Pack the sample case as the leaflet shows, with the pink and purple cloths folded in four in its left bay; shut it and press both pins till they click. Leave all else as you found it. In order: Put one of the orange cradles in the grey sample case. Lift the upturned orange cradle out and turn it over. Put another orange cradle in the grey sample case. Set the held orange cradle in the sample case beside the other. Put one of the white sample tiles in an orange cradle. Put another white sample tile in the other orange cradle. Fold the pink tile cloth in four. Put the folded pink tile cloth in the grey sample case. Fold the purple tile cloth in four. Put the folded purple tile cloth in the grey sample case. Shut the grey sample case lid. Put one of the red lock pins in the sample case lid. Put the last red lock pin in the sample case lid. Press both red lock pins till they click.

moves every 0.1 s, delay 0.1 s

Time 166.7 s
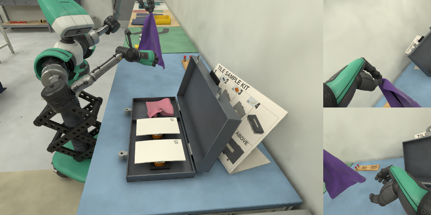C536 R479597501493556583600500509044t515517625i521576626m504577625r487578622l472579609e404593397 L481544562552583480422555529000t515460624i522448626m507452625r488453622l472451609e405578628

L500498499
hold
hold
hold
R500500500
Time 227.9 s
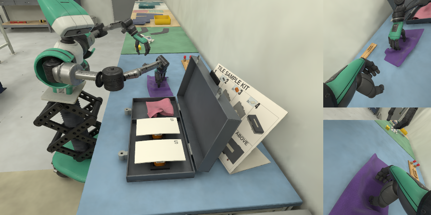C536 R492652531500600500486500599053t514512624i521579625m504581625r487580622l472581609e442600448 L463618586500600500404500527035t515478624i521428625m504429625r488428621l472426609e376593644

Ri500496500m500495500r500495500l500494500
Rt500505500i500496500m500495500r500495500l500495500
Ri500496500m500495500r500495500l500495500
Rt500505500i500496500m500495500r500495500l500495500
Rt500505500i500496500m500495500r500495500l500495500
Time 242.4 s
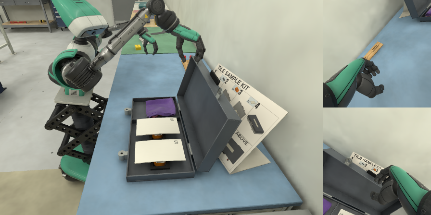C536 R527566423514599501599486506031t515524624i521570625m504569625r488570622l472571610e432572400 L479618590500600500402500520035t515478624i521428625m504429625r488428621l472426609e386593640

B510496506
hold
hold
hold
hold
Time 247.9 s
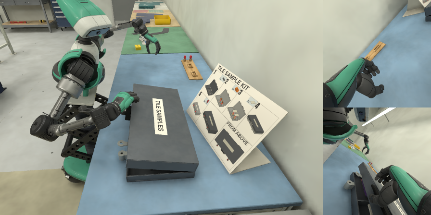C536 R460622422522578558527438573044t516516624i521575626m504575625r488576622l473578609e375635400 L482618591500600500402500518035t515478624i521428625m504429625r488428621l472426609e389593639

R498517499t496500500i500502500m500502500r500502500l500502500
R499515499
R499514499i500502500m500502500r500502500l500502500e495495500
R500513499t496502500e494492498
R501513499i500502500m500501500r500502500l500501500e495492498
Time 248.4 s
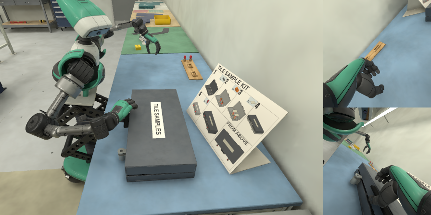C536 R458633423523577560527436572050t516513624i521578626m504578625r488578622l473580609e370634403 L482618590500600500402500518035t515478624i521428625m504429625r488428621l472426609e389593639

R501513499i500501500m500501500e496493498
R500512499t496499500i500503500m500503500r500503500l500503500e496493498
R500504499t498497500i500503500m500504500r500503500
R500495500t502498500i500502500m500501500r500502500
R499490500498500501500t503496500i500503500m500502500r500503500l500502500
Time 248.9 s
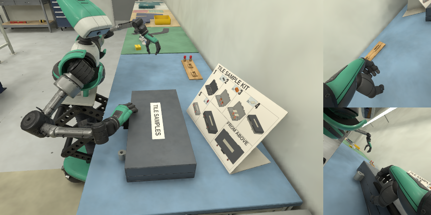C536 R457638422523576560527436572054t511513624i521581626m504582625r487582622l472583609e367631402 L482618591500600500402500518035t515478624i521428625m504429625r488428621l472426609e389593639

R496486498496500502500t503497500
R491481498491500504500l500502500
R489477501486500505500
R500477515487503506500l500501500
R515480531491506505500
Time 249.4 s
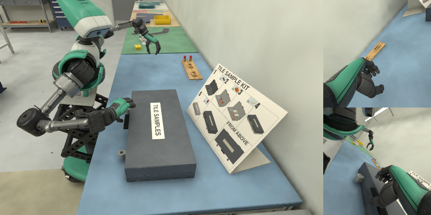C536 R454630422519585550530447579060t515509624i521584626m504584625r487584622l472586609e366626400 L482618590500600500402500518035t515478624i521428625m504429625r488428621l472426609e389593639

R525483541493507505500
R528485544494507504500e521485483
R529485545494508504500e528482481
R529485546494508503500e535478480
R529485546494508503500
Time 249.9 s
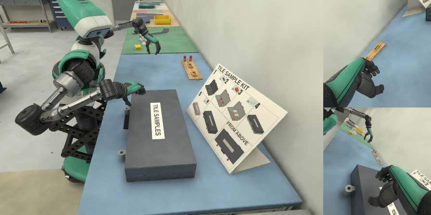C536 R464622439516592536543461582060t515509624i521584626m504584625r487584622l472587609e375617392 L482618591500600500402500518035t515478624i521428625m504429625r488428621l472426609e389593639

R530486545494508503500
R530486546494508504500
R530485546494508504500
R530485546494508503500
R530485546494508503500
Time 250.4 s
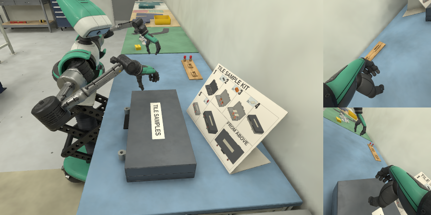C536 R481614464511597520558477578060t515509624i521584626m504584625r487585622l472587609e403600384 L482618590500600500402500518035t515478624i521428625m504429625r488428621l472426609e389593639

R530485545494508503500
R529486543494508503500
R524488536495506503500
R517491526497505502500e533482522
R509495513
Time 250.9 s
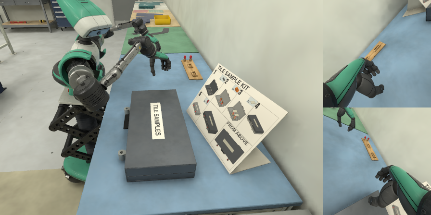C536 R496607487506600508569490572060t515509624i521584626m504584625r487585622l472587609e438587394 L482618591500600500402500518035t515478624i521428625m504429625r488428621l472426609e389593639

hold
R500500500500500499500
hold
hold
B500505499
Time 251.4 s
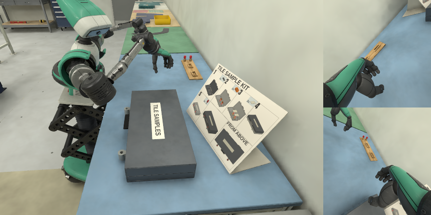C536 R498606490506600506570491570060t515509624i521584626m504584625r487585622l472587609e442584397 L482618590500600500402500518035t515478624i521428625m504429625r488428621l472426609e389593639

B499513498
B499523497
B498532497
B497540496
B497546495
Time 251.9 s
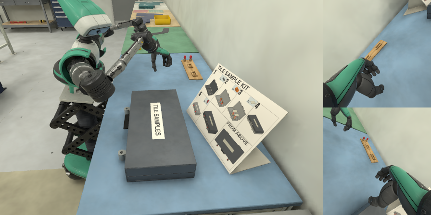C536 R496606495506600507571491570060t515509624i521584626m504584625r487585622l472587609e439584405 L481618596500600501402500518035t515478624i521428625m504429625r488428621l472426609e388593648

B497552494
B497556493
B496559493
B496559493
B496558493
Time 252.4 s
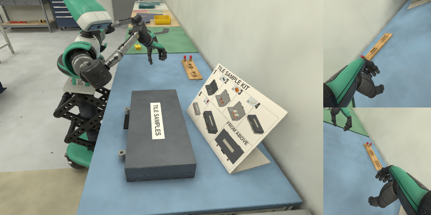C536 R489606522507600506572491568060t515509624i521584626m504584625r487585622l472587609e430584431 L476618623500600500402500521035t515478624i521428625m504429625r488428621l472426609e385593674

B497555494
B497551494
B497545495
B497538495
B498530496
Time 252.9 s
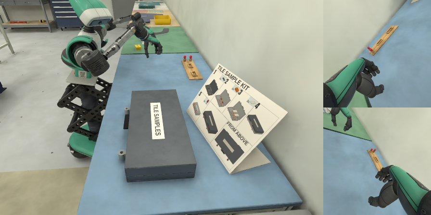C536 R483606545507600506574491567060t515509624i521584626m504584625r487585622l472587609e422584457 L472618646500600500403500523035t515478624i521428625m504429625r488428621l472426609e382593701

B499521498
B499511499
B503505499
B511507499
B520514499
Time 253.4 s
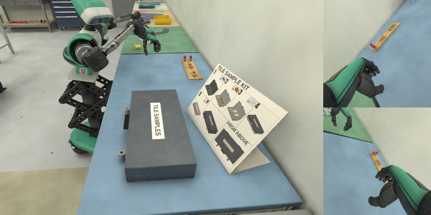C536 R481606556507600506575491566060t515509624i521584626m504584625r487585622l472587609e419584466 L471618657500600500403500524035t515478624i521428625m504429625r488428621l472426609e382593711

B527519498
B530521497
B528520497
B523517498
B514510499
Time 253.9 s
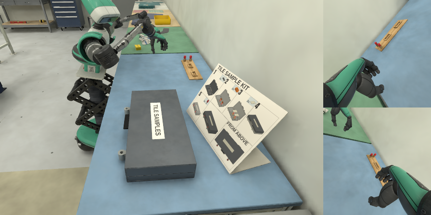C536 R494606566507600506575491566060t515509624i521584626m504584625r487585622l472587609e431584476 L485619667500600500403500524035t515478624i521428625m504429625r488428621l472426609e395593721

hold
hold
hold
hold
hold
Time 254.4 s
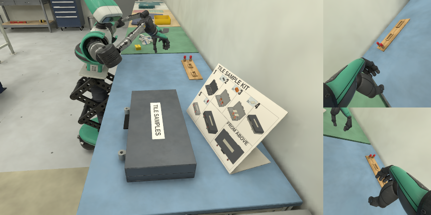C536 R496605567507600506575491565060t515509624i521584626m504584625r487585622l472587609e433584479 L487618669500600501403500525035t515478624i521428625m504429625r488428621l472426609e398593724

hold
hold
hold
Li500499500
Lt500507501i500491502m500495501r500504498l500501500
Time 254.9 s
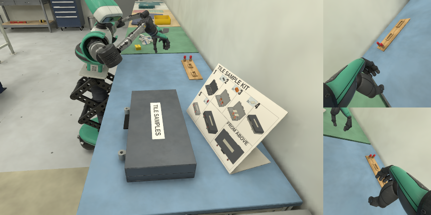C536 R496606568507600506575491565060t515509624i521584626m504584625r487585622l472587609e434584479 L487618669500600500403500525035t515478624i521428625m504429625r488428621l472426609e398593724

Lt500519502i501481502m501484502r501520487l503513497
Lt500526500i502472499m502473501r502532466l506530482
Lt500526497i502479498m502472499r502526457l506532464
Li501488498r501510462l504519459
Li501494498r501501482
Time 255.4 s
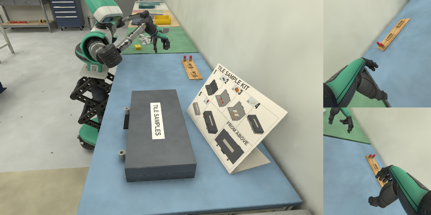C536 R496606568507600506575491565060t515509624i521584626m504584625r487585622l472587609e434584479 L487618669500600500403500525080t515500626i523404626m505407627r489457596l477451598e398593724

hold
Lr500500498
Li500499500r500500498l501500498
Rt500498500i500503500m500501500 Lr500499497l500499497
Rt500492501i501510501m501506501r500488497l501494501 Ll500499497
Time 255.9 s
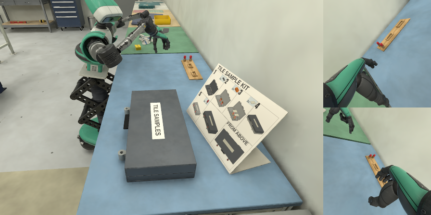C536 R496606568507600506575491565060t515509624i521584626m504584625r487585622l472587609e434584479 L487618669500600500403500525096t515512623i524394624m506394625r490461568l479462563e398593724

Rt500485500i502515500m501514501r501464480l504472496
Rt500482499i502514500m502518500r502460460l507454476
Rt500487498i502512498m502515499r503473451l505463458
Rl502483458
Rl500499478
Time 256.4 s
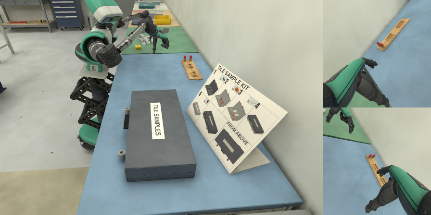C536 R496606568507600506575491565096t515490624i523603625m506603626r490541581l479540585e434584479 L487618669500600500403500525096t515512623i524394624m506394625r490460566l479461560e398593724

Rr500500496l500500494
Rl501500496
Rl501500498
Rl501500498
Rl500500499
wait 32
R508504511t500501500i500499500 L510501500t500497501i500503501m500503500
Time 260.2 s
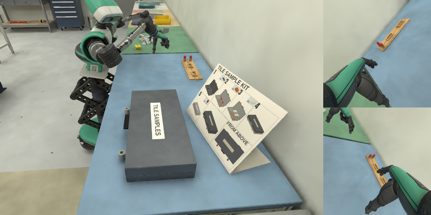C536 R496606568507600506575491565096t515488623i524606624m506606625r490540566l479539560e434584479 L487618669500600500403500525096t515512623i524394624m506394625r490460566l479461560e398593724

R516508521500500501500t500508502i499496501m500496500r500500499l500501499 L521502501500499500500t500494502i500506501
R522512528499500501500t500502501i500498501m500498500r499500500l500501500 L528503502m500505500
R524512529499501501500t500505501i500494501m500495500r499500500 L528503502t500492502i500503501m500501500
R523512530t500504500i500493500m500495500r500500501 L526502501500499500500t500482502i500507502m500507501r500499498l500500498
R521511530500500500500t500505500i500495500r501500500 L526502501t500497500i500505500m500504500r500499500l500501500
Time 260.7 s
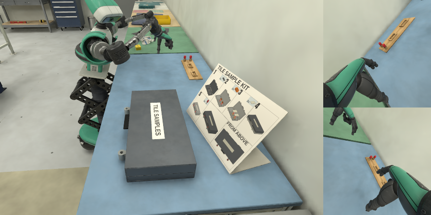C536 R503609577506600505575493565096t515492624i524603625m506603625r490540566l478539559e444582487 L496619670500600500403500524092t515507625i524400625m506398625r490460566l479461560e406593722

R522511529499500500500t500504500i500496500m500495500e524495527 L526502501500499499500t500501499i500502499m500504500l500500501
R523512529t500505500i500495500m500495500e522495528 L526502501t500504498i500501498m500504499r500500501l500500501
R523512530500501500500t500505500i500495500m500495500l500499500 L527502501500499499500t500500499i500503500m500504500
R522511530500501500500t500505500i500496500m500495500 L527502501t500497500i500505500m500505500
R522512529t500505500i500495500m500495500 L526503501500499500500t500495500i500506500m500505500
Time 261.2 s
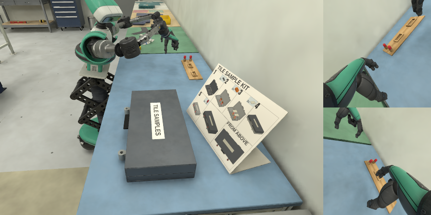C536 R516616594504600503576495565077t515501624i524592625m506594625r491540566l478539560e457581502 L512620671500600500402500522078t515500624i524406625m506406625r490459566l479461560e417593718

R523512529500500500500t500505500i500495500m500493500 L526502501m501505500
R523511530500500501500t500504500i500495500m500495500 L526502501500499499500t500496500i500505500m501505500
R523511530t500504500i500495500m500495500 L526502501t500494500i500506500m500505500e517497489
R523511530499501500500t500504500i500495500m500495500e512502537 L526502502500499499500t500496500i500506500m500505500
R523511529t500506500i500495500m500495500e510502538 L527501502t500494500i500505500m500505500
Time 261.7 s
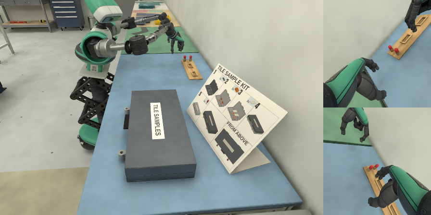C536 R528623610502600502576497565063t515508624i524585625m506586625r491540566l478539560e466583520 L526622671500600500402500521064t515493625i524415625m507414625r490459566l478461560e428593712

R523510530t500504500i500495500m500495500e508504539 L526501501500499499500i500505500m500505500
R523512530500500500500t500506500i500495500m500495500 L526503501t500494500i500505500m500507500
R524511530i500495500m500495500 L527502501501499500500t500491500i500505500
R523511529499501500500t500506500i500495500m500495500 L526502501501499500500t500494500i500505500m500505500
R520510525i500495500m500495500 L524502501500499499500i500505500m500505500
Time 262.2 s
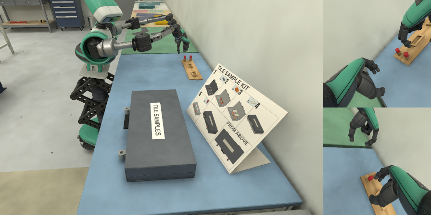C536 R540629625501600501577499564047t515515624i523577625m506578625r491540566l478539560e470586542 L540623672499600500402499519046t515484625i524423625m506423625r490459566l478461560e438592703

R516508520t500504500i500495500m500495500 L521502501500499499500t500496500i500505500m500505500
R509504512t500504500m500496500 L512500500t500496500m500504500
R503501504500500500500t500502500i500499500m500499500 Lt500493499i500503500m500503499r500500499l500500499
Rt501509498i500495499m500495498r500500499l501501499 L500499500t501484496i499508498m500508497r500500497l501500497
Rt500502500i500499500m500499500r499500500l501500500 Lt500499500i500499500m500501500r500501500l501500500
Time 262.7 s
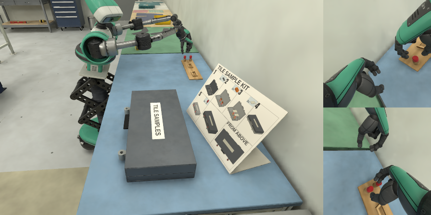C536 R547633634500600500577500564035t515521624i523571625m506571625r491540566l478539560e468590560 L549624673499600500402499518034t515478625i524430625m506429625r490459566l478461560e444592696

R500501499t500504500i500498500m500498500 Lt500505501i500497501m500498501r500500501l500500501
R501509499t500498501i500502501m500501501
R500517499i500501500
R500519499 Lt500501500
R500516499t500499500 L499499500
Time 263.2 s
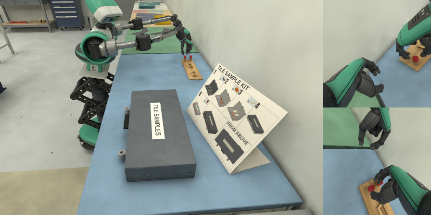C536 R547635634500600500577500564029t515525624i524569626m506569625r490540566l479539560e469591559 L549624673500600500402500518032t515476624i523429626m506430625r490460566l478461559e444592696

R500513500
R499511500
R499507500
hold
hold
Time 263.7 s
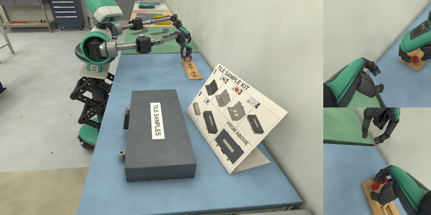C536 R547643634500600500577500564031t515524624i524570625m506570625r490540566l479539560e469595558 L548624673500600500402500518032t515477624i523429626m506430625r490460566l478461560e444592696

Rt500503500i500498500m500497500
R500499500t500505500i500496500m500495500
Rt500505500i500496500m500495500
Rt500505500i500495500m500495500
Rt500505500i500495500m500495500
Rt500504500i500495500m500495500
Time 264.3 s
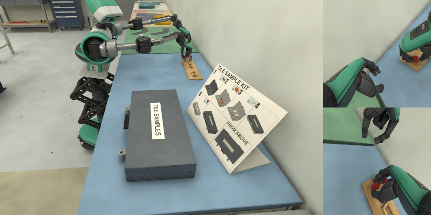C536 R547643634500600500577500564019t515530624i524564625m506563625r490540566l479539560e469595559 L548624673500600500402500518032t515477624i523429626m506430625r490460566l478461560e444592696

Rt500505500i500495500m500495500
Rt499500500i500495500m500500499
Rt500504499i500499500m500497499
Rt501512496i499496498m500494497r500500498l500501498
Rt502517494i499495497m500492497r500500497l501500497
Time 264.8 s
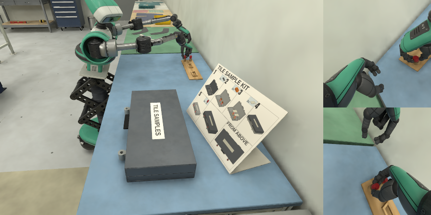C536 R547643634500600500577500564014t515531625i524560626m506560626r490540566l479539560e469595559 L548624673500600500402500518032t515477624i523429626m506430625r490460566l478461560e444592696

Rt501515495i499494498l501500497
Ri499493498m499492497r500500497l501500497
Rr500500497
R500498500l500500498
R500492500r500501497l500500498
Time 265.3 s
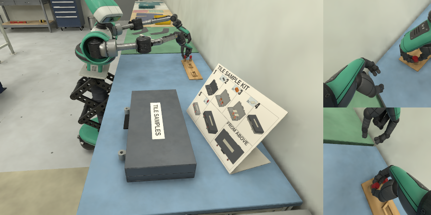C536 R547643634500600500577500564012t516533624i524560625m506560625r490540561l479539555e469595559 L548624673500600500402500518032t515477624i523429626m506430625r490460566l478461560e444592696

R499485500
R499481500t500514496r500501497l500501498
R499480499e498488499 L500500498
R496474495500499500500t500515495i498492497r500501498l500501498e500484491 L503502489
R491470490500498500500m500492496 L507504477
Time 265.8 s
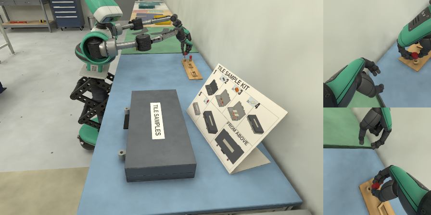C536 R547635634500600500577500564012t516533624i524560625m506560625r490541558l478540552e469591559 L549624672500600500402500518032t515477624i523429626m506430625r490460566l478461560e444592696

R481477477500496500500t501516495r500501499l500501499 L510506465
R471487466500493500500t501517494i499492497m500491496r500501499 L512507459
R465493460500492500500t501519493i499491497m500490496r500501499 L513508456e515499472
R463494460500491501500t501520493i498490497 L513508456e514498470
R464494460500491501500 L512507459e513499469
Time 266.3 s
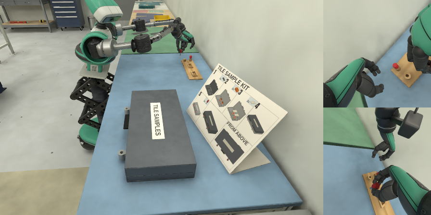C536 R534626619501600500570499571011t516533624i524560625m506560625r490542556l478541551e470585535 L555628653499600500402499518032t515477624i523429626m506430625r490460566l478461560e451593685

R464495461500491501500 L511508461
R464495461500492501500e482499452 L509506469
R464495460500492502500e479500455 L506504478
R465495460499491502500e477502458 L503502489
R465494461499491501500 L501500496
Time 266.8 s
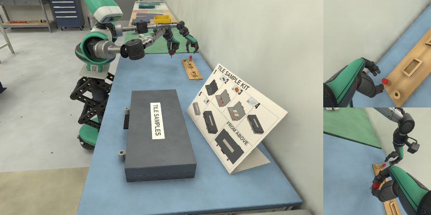C536 R516623598501600501559499581011t516533624i523560625m506560626r490542556l478541551e461585507 L560631636500600500402499518032t515477624i523429626m506430625r490460566l478461560e457593670

R465495461499492501500
R465494461500492501500
R465495461500491501500
R466495463500491501500
R473496470499493501500
